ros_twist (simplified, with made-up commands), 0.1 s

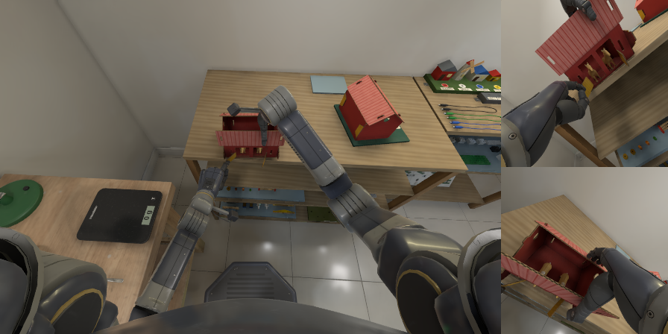R 575 -44 1001, 5 0 -100, 100 0 5, 96, tips 16 -16 120, 21 113 119, 4 114 120, -12 114 117, -28 108 100. L 462 108 854, 54 -7 -84, -82 17 -54, 0, tips 32 -78 95, 29 -108 122, 5 -40 64, -10 -38 59, -22 -37 54. Base. Head 0 58. Camera 101 0 1509, 53 0 -85, 0 -100 0

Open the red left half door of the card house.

right_twist: {linear: {x: 0.000, y: 0.000, z: 0.000}, angular: {x: 0.00, y: 0.00, z: 0.00}}
right_gripper: {position: 0.096}
right_thumb: {thumb_x: 0.000, thumb_y: 0.000, thumb_z: 0.000}
right_index: {index_x: 0.000, index_y: 0.000, index_z: 0.000}
right_middle: {middle_x: 0.000, middle_y: 0.000, middle_z: 0.000}
right_ring: {ring_x: 0.000, ring_y: 0.000, ring_z: 0.000}
right_little: {little_x: 0.000, little_y: 0.000, little_z: 0.000}
left_twist: {linear: {x: 0.006, y: 0.002, z: 0.008}, angular: {x: 0.00, y: 0.00, z: -0.04}}
left_gripper: {position: 0.000}
left_thumb: {thumb_x: 0.000, thumb_y: 0.000, thumb_z: 0.000}
left_index: {index_x: 0.000, index_y: 0.000, index_z: 0.000}
left_middle: {middle_x: 0.000, middle_y: 0.000, middle_z: 0.000}
left_ring: {ring_x: 0.000, ring_y: 0.000, ring_z: 0.000}
left_little: {little_x: 0.000, little_y: 0.000, little_z: 0.000}
cmd_vel: {linear: {x: 0.000, y: 0.000}, angular: {z: 0.00}}
head: {pan: 0.00, tilt: 0.00}
